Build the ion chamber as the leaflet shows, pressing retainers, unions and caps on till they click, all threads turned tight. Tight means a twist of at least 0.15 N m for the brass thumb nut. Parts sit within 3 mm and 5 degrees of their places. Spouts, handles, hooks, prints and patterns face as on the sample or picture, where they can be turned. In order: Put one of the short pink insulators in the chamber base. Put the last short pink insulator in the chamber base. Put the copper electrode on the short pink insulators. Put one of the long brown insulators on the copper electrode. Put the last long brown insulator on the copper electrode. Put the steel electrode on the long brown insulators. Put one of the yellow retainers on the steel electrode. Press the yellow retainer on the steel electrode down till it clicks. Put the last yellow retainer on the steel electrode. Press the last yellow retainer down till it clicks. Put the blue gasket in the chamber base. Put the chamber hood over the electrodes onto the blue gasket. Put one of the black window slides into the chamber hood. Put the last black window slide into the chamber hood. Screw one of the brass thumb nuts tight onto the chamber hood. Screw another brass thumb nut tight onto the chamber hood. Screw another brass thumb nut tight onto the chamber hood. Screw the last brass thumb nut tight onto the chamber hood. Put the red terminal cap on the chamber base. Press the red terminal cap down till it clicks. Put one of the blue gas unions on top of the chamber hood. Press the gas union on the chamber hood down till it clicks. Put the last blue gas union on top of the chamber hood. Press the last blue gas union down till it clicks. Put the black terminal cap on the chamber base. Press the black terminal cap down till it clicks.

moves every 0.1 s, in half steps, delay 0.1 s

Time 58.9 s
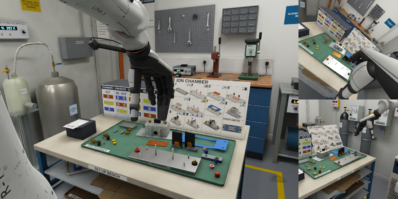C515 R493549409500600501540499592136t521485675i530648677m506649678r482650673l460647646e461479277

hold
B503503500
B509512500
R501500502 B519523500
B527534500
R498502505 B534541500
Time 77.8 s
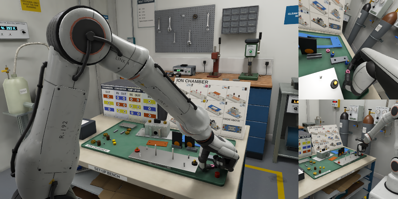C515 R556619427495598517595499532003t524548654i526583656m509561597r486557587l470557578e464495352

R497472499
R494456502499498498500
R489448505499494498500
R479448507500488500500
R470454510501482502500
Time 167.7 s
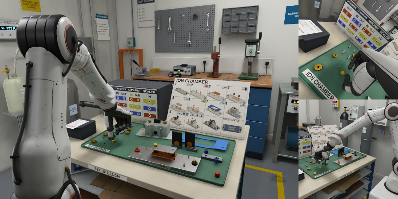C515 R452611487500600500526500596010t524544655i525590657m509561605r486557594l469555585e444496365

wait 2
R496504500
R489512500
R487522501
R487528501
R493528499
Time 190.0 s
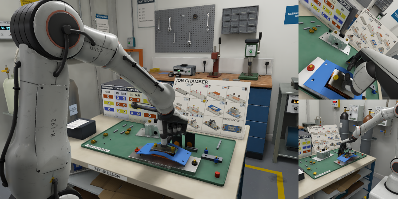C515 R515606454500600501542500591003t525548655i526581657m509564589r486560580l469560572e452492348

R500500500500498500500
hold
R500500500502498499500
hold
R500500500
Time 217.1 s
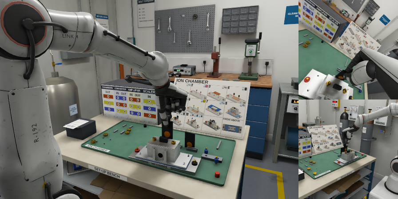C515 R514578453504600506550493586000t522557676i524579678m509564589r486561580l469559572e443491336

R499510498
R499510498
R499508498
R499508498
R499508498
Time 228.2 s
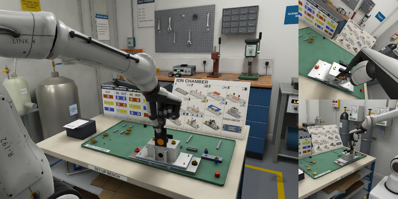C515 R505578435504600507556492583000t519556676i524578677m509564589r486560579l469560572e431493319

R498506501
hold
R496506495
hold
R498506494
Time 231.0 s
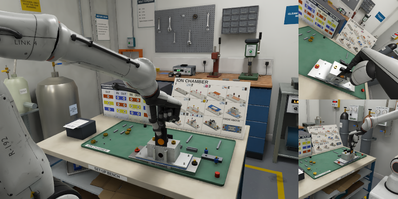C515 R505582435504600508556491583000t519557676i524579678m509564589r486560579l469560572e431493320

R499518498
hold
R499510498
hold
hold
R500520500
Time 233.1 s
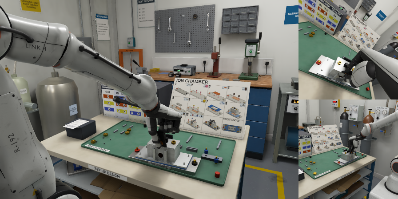C515 R505593435504600508556491583000t520552676i523579677m509565588r486560579l469560572e434492323

R502490499i500505501
R503486501i500501501
R500484500i500498500
R499484498
R499486498i500497499
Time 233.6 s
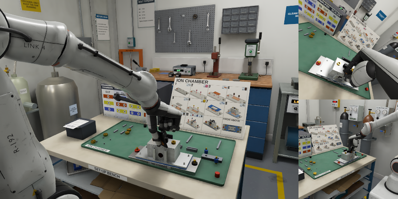C515 R505590435503600507556492583000t520553676i523584679m509565588r486560579l469560572e433492322

R500488500
R500490500
hold
hold
R502498499
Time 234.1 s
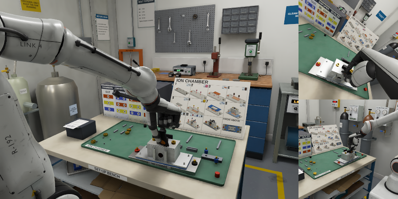C515 R505588435503600507556492583000t520553676i523582678m509565588r486560579l469560572e432493321

hold
hold
hold
Rt502501501m499497518r500497514l501496512
Rt502503501i500496501
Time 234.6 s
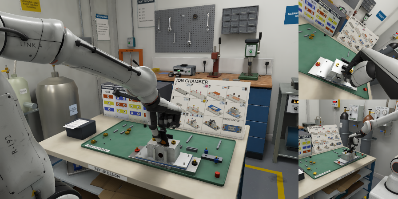C515 R506587435503600507556492583000t520553676i523582678m509565588r486560580l469560573e432493321

Ri500496500
Rt501501500i500499500
Rt501505498i501496498m500500499l501500500
Rt501510496i501491496m501500495r500500496l501501496
Rt501513496i502488496
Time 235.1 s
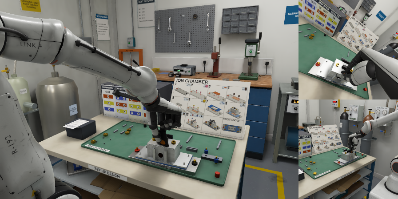C515 R506587435503600507556492583000t522555677i523580678m508562605r486557593l470556584e432493321

Rm500500495r500500496l501501496
Rm500500496r500500496l501501497
Rm500500496r500500496l501501497
Rm500500496r500501496l500501497
R500498500m500500496r500501496l500500497
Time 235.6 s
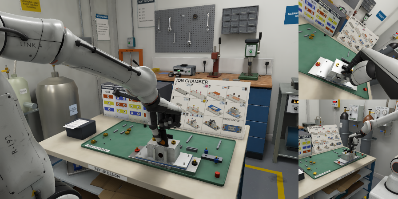C515 R506587435504600507556492583000t522556676i524579678m509562597r486558586l470558578e432493321

R500490500i501489496m500500496r500501496l500501497
R499480503m500500496r499501496l500501497
R501472517498500501500m500500496l500501497
R502470536494500502500m500501497r499502498
R505480559493500505500
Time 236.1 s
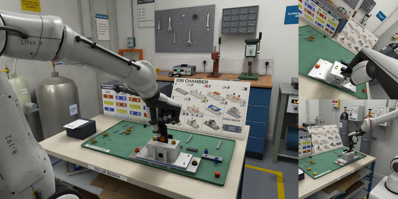C515 R505583437503600507556493583000t521557676i523579678m509563591r486559581l469559573e433493321

R503496575492500506500
R503510581492502506500
R503516581492502506500
R504520578493500505500
R503522576493500505500
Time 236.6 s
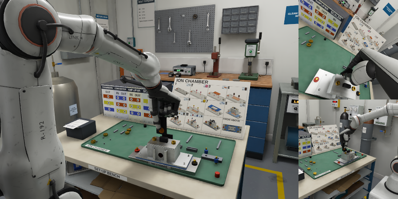C515 R506584457498600497556504582000t521557676i523579678m509564590r485560580l469559572e445491339

R504528578493500505500
R505534576495500504500t498510496m500500499r500501499
R505542569495500504500
R504546561495500504500
R502556551497500503500
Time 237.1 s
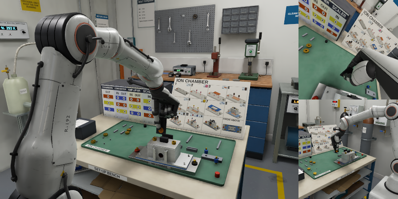C515 R507593477493599489556513582000t521556676i523578678m509564589r486561580l469559572e455496362

R502562540499500503500
R501558523
R500548511502500499500
R500534500
R501522497
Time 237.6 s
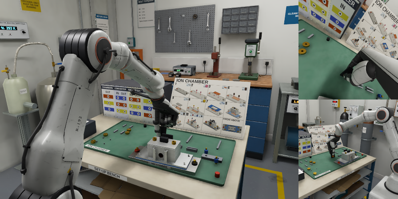C515 R507608485491599486556516582000t521556676i523578678m509564589r486561580l469559572e460503376

R500514496
R500516494
hold
hold
R497506493507500497500
R496498491516500491500
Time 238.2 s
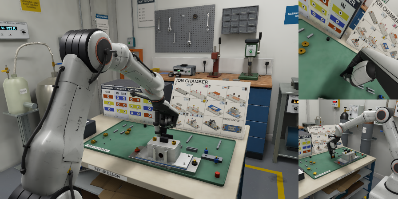C515 R507609486492599488556515582000t520555676i523576677m509564588r486561580l469559572e461503376

R495496487521500489500t502512496i501493497
R494496485523500488500
R494498485521500489500
R493498488518498491500
R494498492
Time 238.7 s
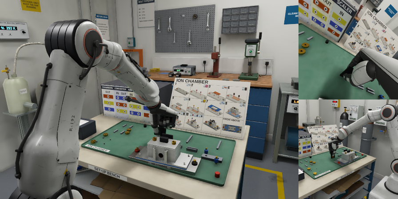C515 R507608485501600505556496583000t521555676i523578677m509564589r486561580l469559572e456498367

R498498494504500498500
R499500498502500499500
hold
hold
R500498496
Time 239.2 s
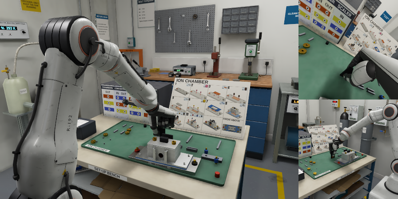C515 R506608484504599509555490583000t521556676i523578677m509564589r486561580l469559572e455497365

Rt501509498i501493498
Rt500503499i500498499
Rt500499500i500501500
Rt500498500i500501500
Rt500498500i500502500
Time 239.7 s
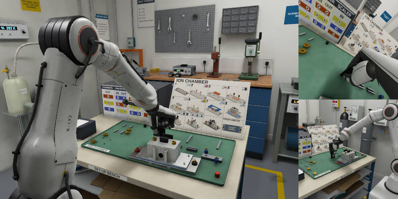C515 R506608484504599509555490583000t521555676i523579677m509564589r486561580l469559572e455497365

Rt500498500i499502500
Ri499502500
Rt501497500m500500503r500499502l500499502
Ri500503500m500499507r500499505l500498505
R501496497t501497500m500499505r500498505
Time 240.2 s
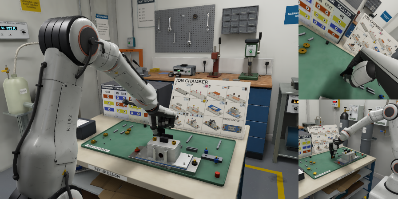C515 R506608484504600509555490583000t521552676i523581677m509564590r486560580l469559573e455497365

R501494497m500500504r500499503
R503488497500498500500m499500506r500499503l501500502
R505478496497496499500m499500506l501500502
R505470496i500500501r500500503l501500502
R503468497498496501500i499501501m500500503r500500503l500500502
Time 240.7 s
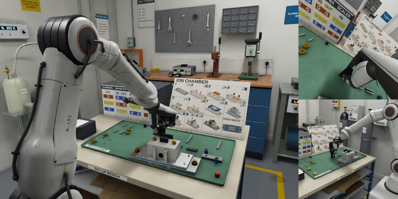C515 R507606484504600509554491584003t521549676i523584677m509563599r486558587l469557578e455497364

R503470497m500500503r500500503l500500502
R503474497499496498500m500500503r500500503l500500502
R503484497m500500503r500500503l501500502
R501492497l501500502
R501496497m500499502r500499502l501500502
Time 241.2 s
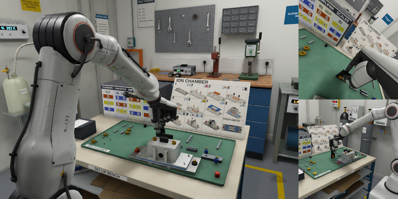C515 R508599483505600508551491585003t522549676i522584678m509563604r486558591l469557581e454496362

Rl500499502
Rr500499501
hold
Rr500500501l501500501
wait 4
R501496502498498501500t500503501i501495500
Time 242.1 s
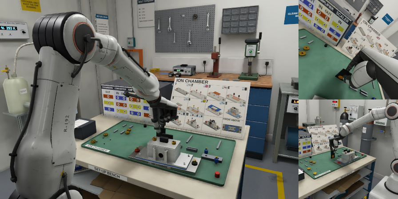C515 R508599483505600508551491585003t522549676i522584678m509562606r486557594l470556585e454496361

R500494506498494501500
Rt500504500i501494500
R500498500t500506500i501494500
Ri500494500
Rt500501500i500497500
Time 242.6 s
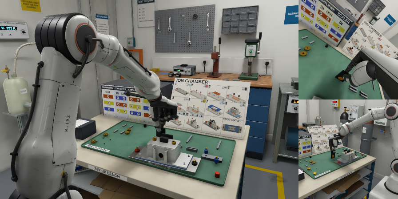C515 R508598484504600507549492587000t522553677i523578679m509562606r486557594l470556585e455496362

Rt500504498i501494497m500500499r500500499l500500499
Rt501508497i502490496m500500496r500500496l500500496
R501498497t501512496i502489496m500499495l501500496
R501488497m500500495r500500496l501501496
R501474497t501512496m500500495r500500496l501501496
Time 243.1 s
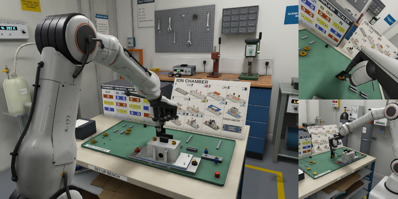C515 R508598484504600507549492587000t521554677i524576678m509561602r486557591l470556581e455496362

R499454498m500500496r500500496
R500438496m500500496r500501496l500501497
R498424486i502488496m500500496r500501496l500501497
R497418473m500500496r500501496l500501497
R496424454500498500500m500500496r499501496l500501497
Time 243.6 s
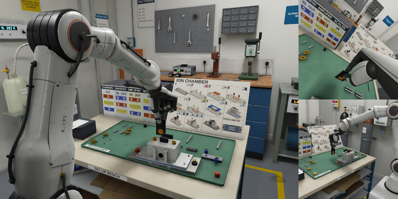C515 R508586483504600507549492587000t521554676i524576679m509562595r486558585l470558576e453494357

R496436437500496500500m500501496r499501497l500501497
R495452424500496500500
R494462418500496500500m500502498r500502498
R494474412500496500500
R494480407500496500500
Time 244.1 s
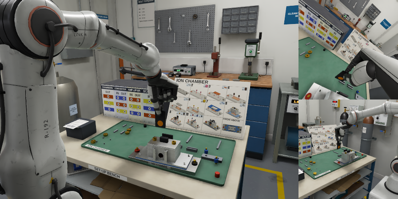C515 R507570466505600508547490588000t521554676i524576679m509563590r486559580l469559572e445491340

R493490410498496501500
R493496410498496501500
R494510412498496501500
R496524417498496501500
R496538439
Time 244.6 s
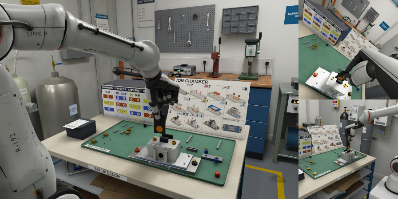C515 R505568442505599510543489589000t521554676i524576679m509564589r486560580l469559572e433493322

R499544466
R500540485498500501500
R501530493
R501516497
R500508500t502511497i501489496r499501499
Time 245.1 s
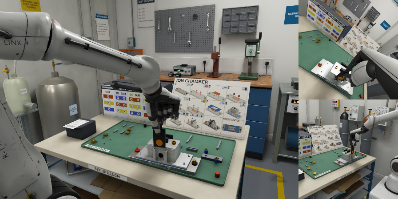C515 R504578433505599510542489590000t521554676i524576679m509564589r486560580l469559572e428494318

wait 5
R500500500
hold
hold
hold
R501500502500506500500
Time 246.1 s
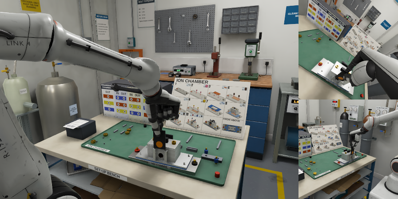C515 R504579433505599510542489590000t521554677i523576678m509564589r485561579l469559572e429494318

R502502506498516501500
R503502507498518501500
R503502507
R503502503
R500506500
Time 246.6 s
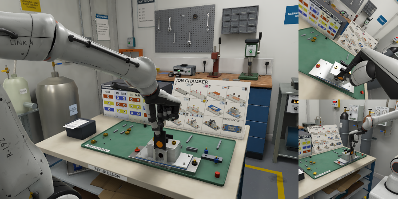C515 R505580435505600508551490585000t521554677i523576678m509564589r485561579l469559572e430493319

R499506498
R499508498
R502508499
R502508499
R500506500t503512496
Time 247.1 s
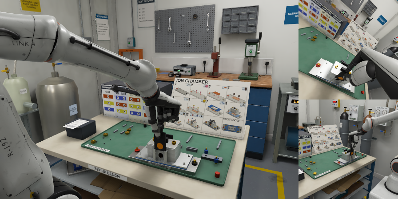C515 R505582435505600508551490585000t521554677i523576678m509564589r485561579l469559572e431493319

R500508500
hold
hold
R499500498
hold
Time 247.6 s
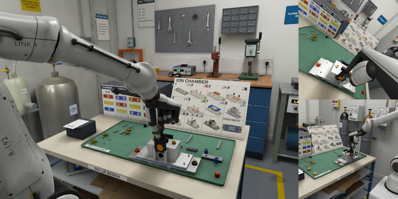C515 R505583435505600508551490586000t522554676i523576678m509564589r485561579l469559572e431493320

hold
R500510500
R500522500
R500528500
R502528499
